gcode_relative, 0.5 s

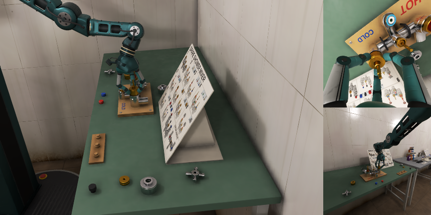R 580 14 945, 12 9 -99, 76 63 15, 35, tips 0 -27 151, 22 13 152, -22 12 152. Base. Camera 871 -1159 1544, -13 86 -50, 99 12 -5

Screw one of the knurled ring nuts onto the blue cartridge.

G91 G1 X-0.9 Y-0.6 Z-0.1 A0.4 B0.2 C-59.0 S19.6
